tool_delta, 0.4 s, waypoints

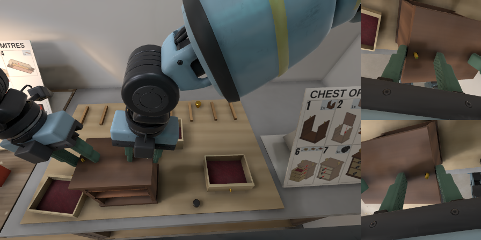R -83 337 176, -22 98 -1, 97 22 5, 45. L -213 335 169, 30 95 1, 95 -30 5, 43. Base. Head -3 50. Camera 521, 0 77 64, 100 0 0

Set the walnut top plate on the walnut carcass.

R501503498504500500496 L502497495495500501497 B500500500 E500500
